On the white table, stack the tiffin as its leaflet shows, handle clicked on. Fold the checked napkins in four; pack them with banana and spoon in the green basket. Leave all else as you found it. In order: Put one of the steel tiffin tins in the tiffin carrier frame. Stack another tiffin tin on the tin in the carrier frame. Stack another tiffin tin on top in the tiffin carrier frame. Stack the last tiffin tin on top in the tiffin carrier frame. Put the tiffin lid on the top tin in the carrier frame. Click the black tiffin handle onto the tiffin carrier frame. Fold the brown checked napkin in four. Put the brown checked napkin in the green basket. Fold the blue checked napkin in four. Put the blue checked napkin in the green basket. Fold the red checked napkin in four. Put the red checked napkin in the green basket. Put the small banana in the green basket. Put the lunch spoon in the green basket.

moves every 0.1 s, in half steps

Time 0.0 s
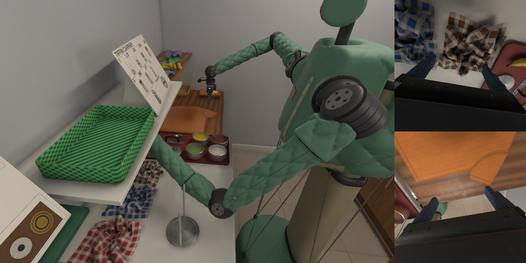C533 R527669624500600500512500599110e642563643 L433683459500600500512500599110e529673388

R502496497 L501496498
B496500500
B484500500
B469500500
L512490496 B456500501
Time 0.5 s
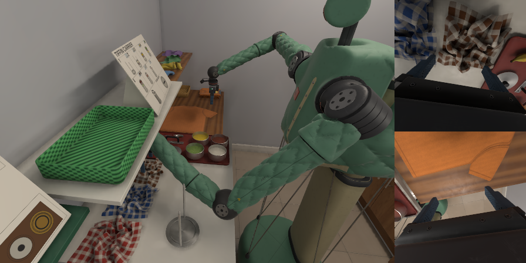C533 R534670623501600499513500599110e649562641 L440684458500600500512500599110e535673387

B446499501
B438498502
L501498498 B438499502
B442500500
R494502501 B454501498
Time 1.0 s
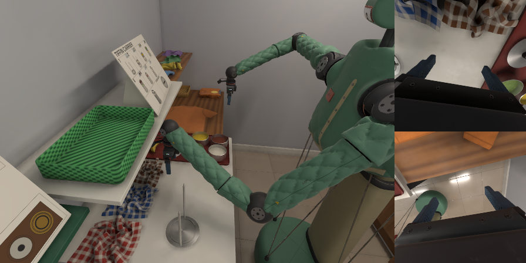C533 R565668619500600500512500599110e677563638 L472682454499600500512500599110e564673383

B467501498
B482501499
hold
hold
hold
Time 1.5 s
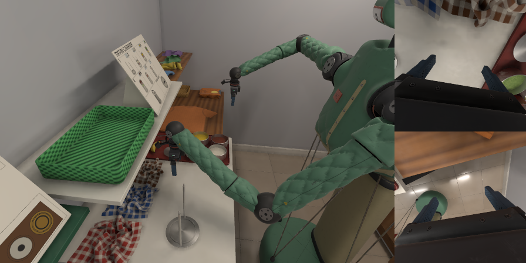C533 R570670619501600500512500599110e686565637 L476684453500600500512500599110e572673383

hold
hold
hold
hold
hold
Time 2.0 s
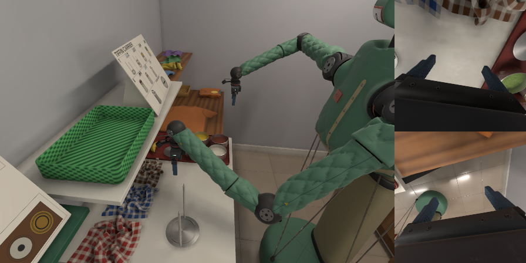C533 R571669619500600500512500599110e686563637 L478683453500600500512500599110e573673382

hold
hold
L510496502500504500500
L522496508500510500492
L534496518500520500500
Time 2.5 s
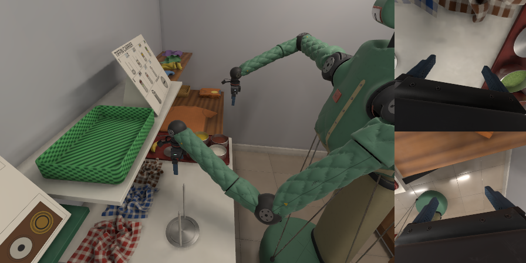C533 R571669619500600500512500599110e686563637 L480683454500600500517500599106e573673382

L542498524500526500484
L550500530500532500500e502502494
L553500532500534500493e498498489
L553496532500536500500e495496489
R502496497 L555496533503536499493e488488482
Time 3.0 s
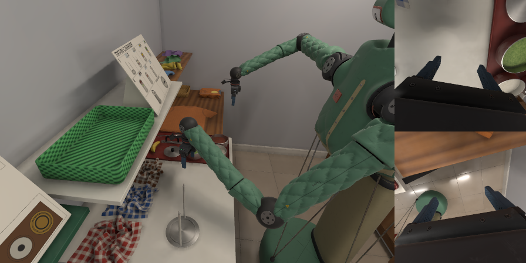C533 R571669619500600500512500599110e686563637 L492684463499600499545501589080e575675379

L555498533503534499500e474476467
L555498533500534500493e461464458
L555498533500534500500e454456461
L555496533501536498493e451450466
L557496534501536498500e450446470
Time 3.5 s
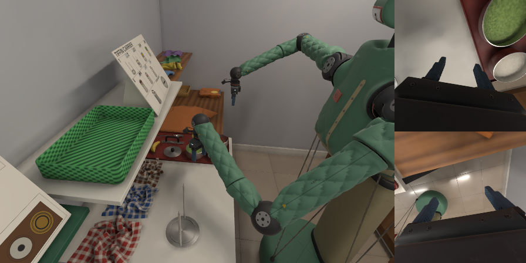C533 R571669618500600500512500599110e686563637 L507684472499600499571501571066e567666367

L555498533501534498493e450444477
L555496533501534498500e450440485
L555496533501534498493e451440493
L555496533501536498500e465460508
L557498534501536498493e482482519
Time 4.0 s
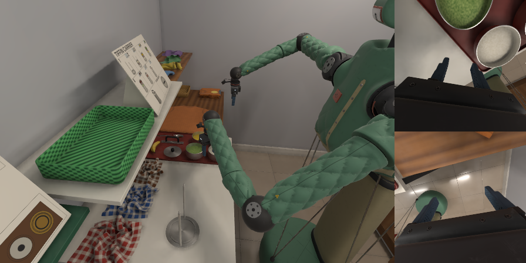C533 R571669619500600500512500599110e686563637 L519684480499600499588501548052e556653362

L557498534501536498500
L557496534500536500492
L555496533502534501500
L555498536503534499493
L555498533501534498500
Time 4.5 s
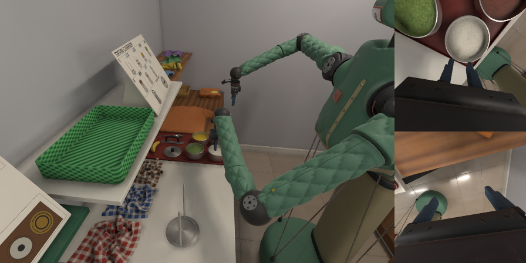C533 R571669619500600500512500599110e686563637 L535684491500600500599500515030e554652367

L553498532500534500494
L550498530500532500500
L548498529500530500500
L537498521500524500500
L527498514500516500500
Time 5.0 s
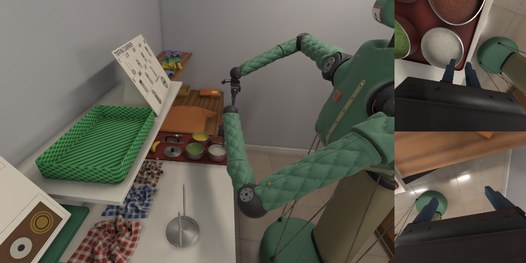C533 R571669619500600500512500599110e686563637 L546685498500600500599500490024e553651373

L513496506
L504496501501502498497
L501496498501500498497
L502498497500500500500
hold
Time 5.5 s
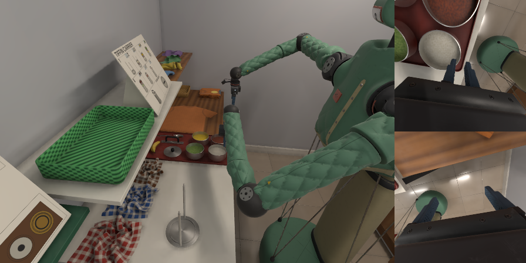C533 R571669618500600500512500599110e686563637 L547685499500600500599500488021e553651374

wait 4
L502494497
hold
hold
hold
L502510497
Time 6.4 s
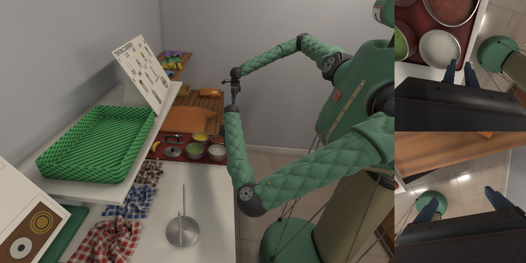C533 R571669618500600500512500599110e686563637 L547684499500600500599500488021e553651374

L501526498
L502542501
L502550501
L502546501
L500534500
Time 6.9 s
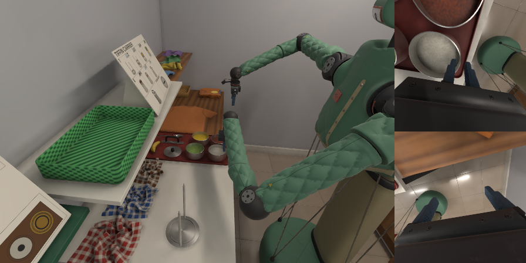C533 R571669619500600500512500599110e686563637 L547695499500600500599500488021e556655374

L501516498
L502506497
L501498498
hold
hold
hold
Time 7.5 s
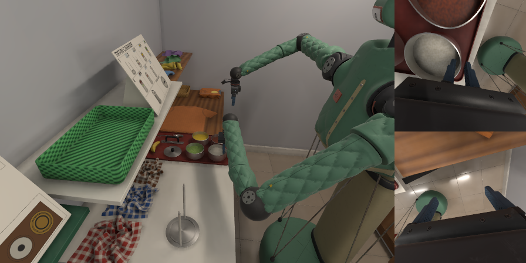C533 R571669618500600500512500599110e686563637 L547697499500600500599500488021e556656374

L502498497500500500479
hold
hold
L501496498
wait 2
L501484498
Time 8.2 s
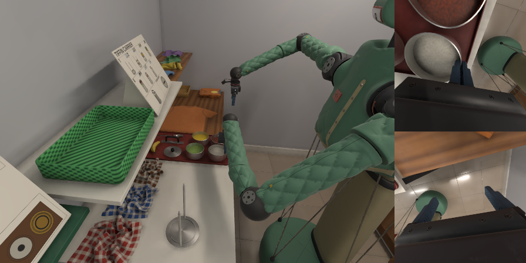C533 R571669619500600500512500599110e686563637 L547697499500600500599500488003e556656374

L502470497
L502456497
L501450496
L499452497
L501462496
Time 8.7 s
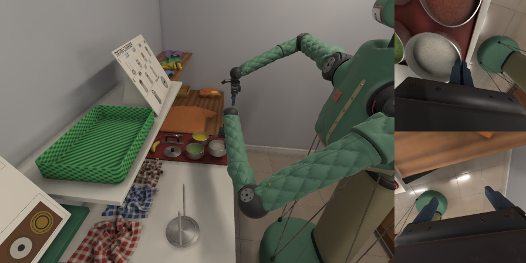C533 R571669618500600500512500599110e686563637 L546688499500600500599499488003e554653374

L502478497
hold
hold
L501496498
L502494497
L499488487
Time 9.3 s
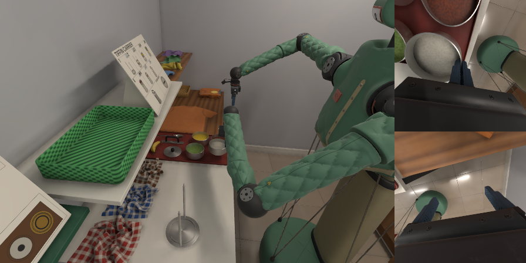C533 R571669619500600500512500599110e686563637 L547686498501600500599499488003e553652374

L494480477e489484485
L488466458502500501500e469454464
L484454443e463440448
L480444428e472444439
L478440419e467428431
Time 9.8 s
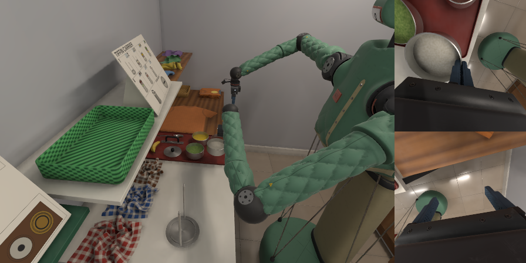C533 R571669618500600500512500599110e686563637 L543676485500600500599500488003e548642362

L478436416e471426429
L475436417e485442431
L476438418e498460433
L476438415
L476440415e496440429
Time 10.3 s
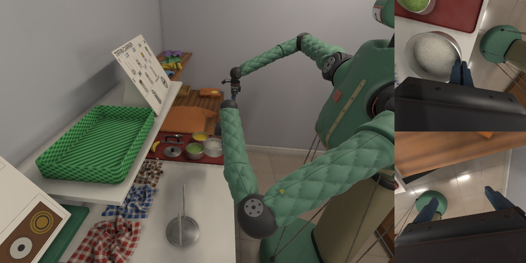C533 R571669619500600500512500599110e686563637 L536661464500600500599500488003e545628341

L474442411499500502500e493420422
L472446410e501428421
L472454410
L467458407
L466460406
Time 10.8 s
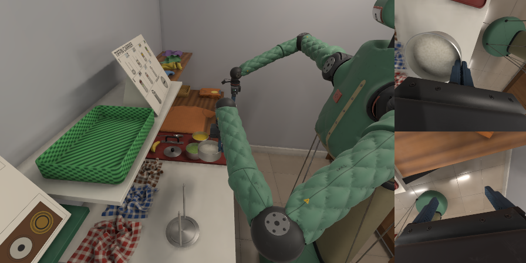C533 R571669618500600500512500599110e686563637 L528649441500600500599500488003e548613319

L464466407
L463472406
L463478406
L461482402
L461488402
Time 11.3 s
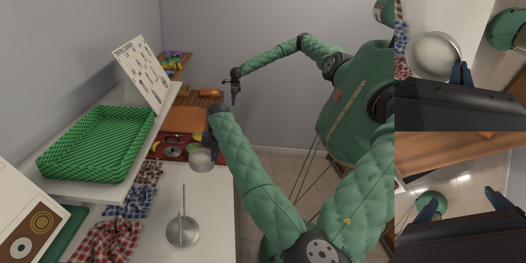C533 R571669618500600500512500599110e686563637 L518644417500600500599500488003e559605300

L460488404e540474442
L460490404e539474447
L458490403e539476451
L458490403
L460488404
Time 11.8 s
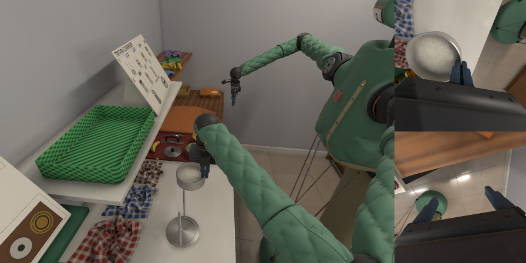C533 R571669618500600500512500599110e686563637 L508642392500600500599500488003e571599285

L465490413
L469490422
L477492442
L485494463
L494496481
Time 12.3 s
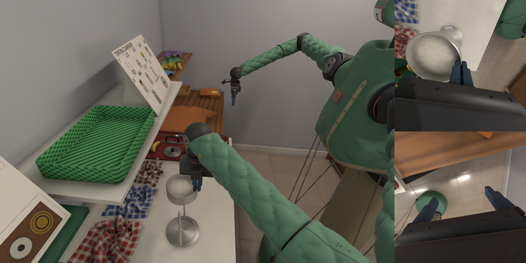C533 R571669618500600500512500599110e686563637 L501641377500600500599500488003e578596277

hold
hold
hold
L501510498
L500526500
L502548501
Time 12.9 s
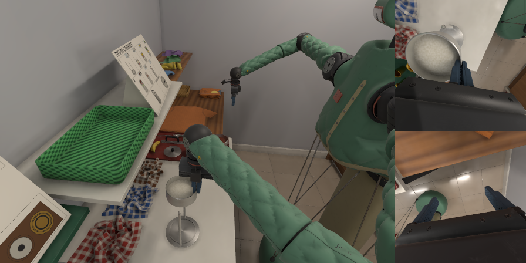C533 R571669618500600500512500599110e686563637 L501644377500600500599500488003e579597277

L503562499e497520508
L502572497
L502570497
L503572499
L501572498
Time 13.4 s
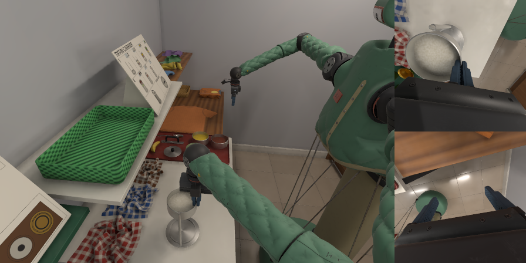C533 R571669618500600500512500599110e686563637 L501662378500600500599500488003e580602278

L501574498
L501574498
L501572498
L501572498e494528515
L502570497e494526515
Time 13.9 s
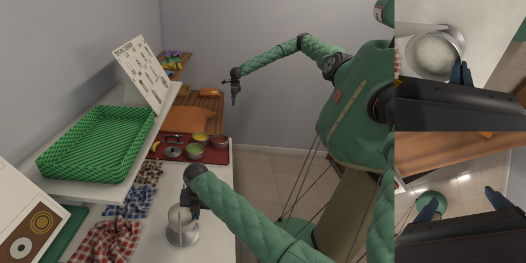C533 R571669618500600500512500599110e686563637 L501682378500600500599500488003e580610280

L504568498e494526515
L503554499
L501534498
L501516498
hold
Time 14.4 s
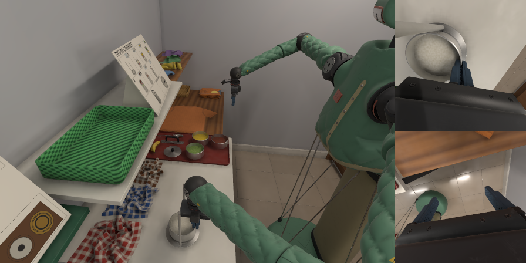C533 R571669618500600500512500599110e686563637 L501695378500600500599500488003e580614282

L501496498
hold
hold
L501502498
L501506498
L501508498
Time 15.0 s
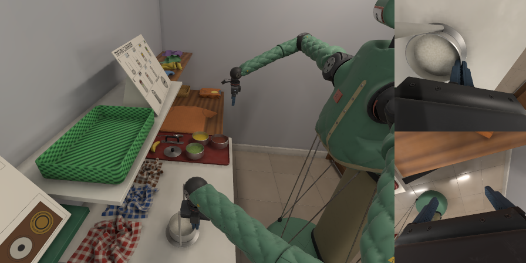C533 R571669618500600500512500599110e686563637 L501697378500600500599500488003e580615282

L501506498
hold
hold
L502504497501500498515
hold
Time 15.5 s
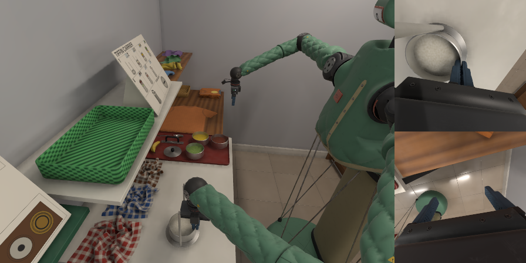C533 R571669619500600500512500599110e686563637 L501697378500600500599500488003e580615283

hold
hold
hold
hold
L503498499
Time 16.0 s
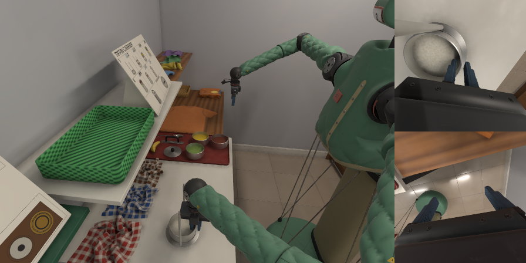C533 R571669618500600500512500599110e686563637 L501698377500600500599500488018e580615283

hold
hold
hold
L501484498
L502470497
L506454499
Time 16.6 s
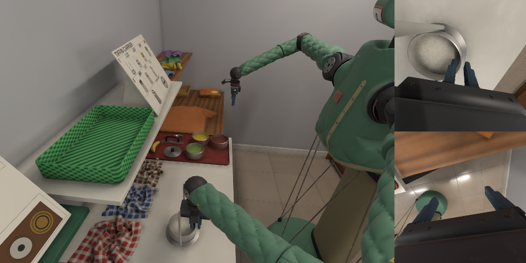C533 R571669618500600500512500599110e686563637 L501694377500600500599500488018e580614282

L513448499
L532450500
L553460505500500500504
L563468517500502500500
L561474538500504500500
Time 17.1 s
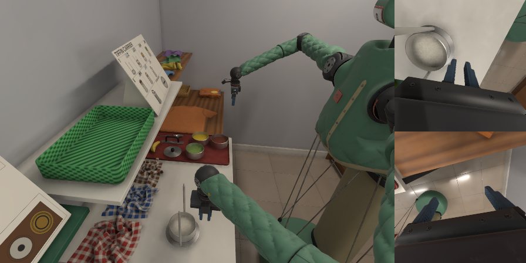C533 R571669618500600500512500599110e686563637 L512684380500600500599500487022e584610278

L545486568500510500500e471514528
L527494591500514500500e446522553
L511498607500518500500
L504500610500518500500
L501498610500518500500
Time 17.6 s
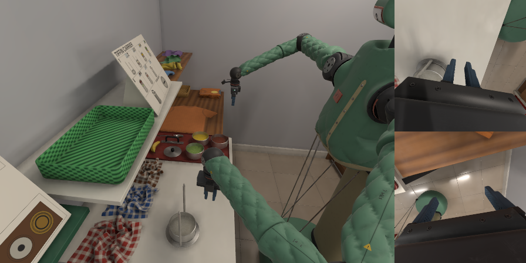C533 R571669619500600500512500599110e686564637 L516683405500600500596500474022e572616290

L504498607501516498500
L504498610502516501500
L505500608502516501500
L504500610500518500500e442522598
L501500610500518500500e442516601
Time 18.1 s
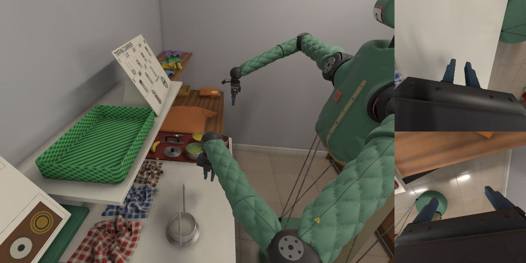C533 R571669618500600500512500599110e686563637 L517683431500600500592500461022e558623312

L501498610502518501500
L504500607502516501500
L503496609500516500500
L503496609500516500500
L503498609502516501500
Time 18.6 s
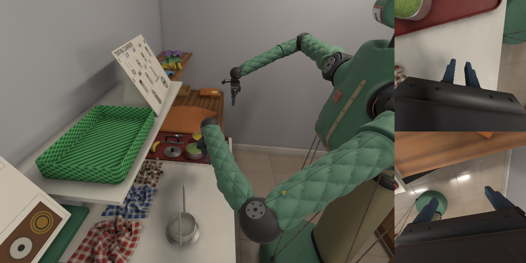C533 R571669619500600500512500599110e686563637 L516684463500600500584500446022e546627338

L504500607502518501500
L504500610502518501500
L504498610500518500500e474500618
L503498609500516500500e477494618
L503496612502516501500
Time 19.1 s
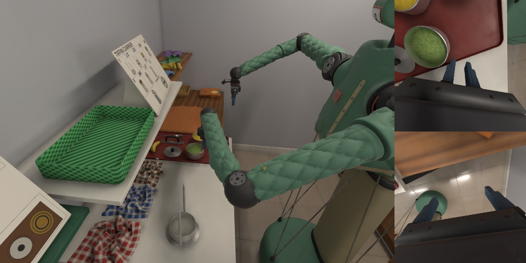C533 R571669619500600500512500599110e686563637 L516684492500600500575499434022e539627365

L504500607502516501500
L504498610502518501500
L502498606502518501500
L503500602502516501500
L502510584502512501500
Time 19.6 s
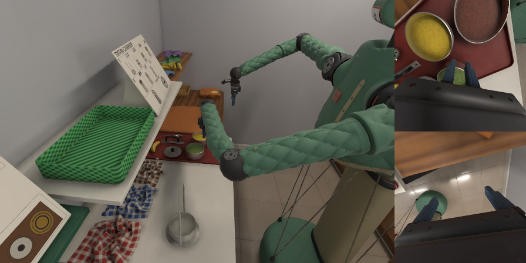C533 R571669619500600500512500599110e686563637 L517685520500600500564500423022e538626392

L503524563500510500500
L503540531
L503548514502502501500
L502542501
L501530498
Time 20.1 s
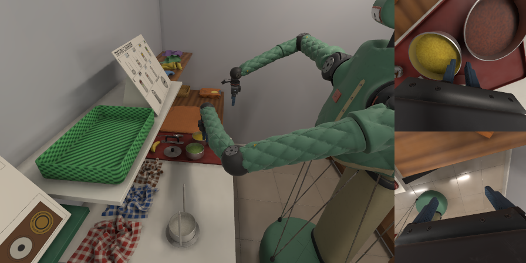C533 R571669618500600500512500599110e686563637 L517696527500600500562500421022e541630402

L502516497
hold
L501498498
hold
L501496498500500500478
hold
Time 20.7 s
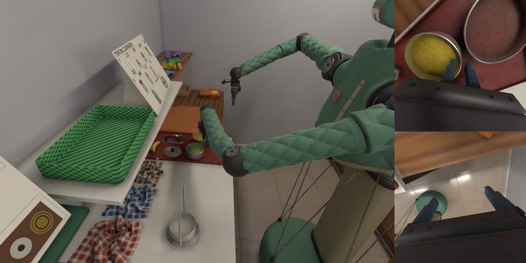C533 R571669619500600500512500599110e686563637 L517698527500600500562500421019e541631402

hold
hold
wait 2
L502484497e497488515
L502468497
L501446498
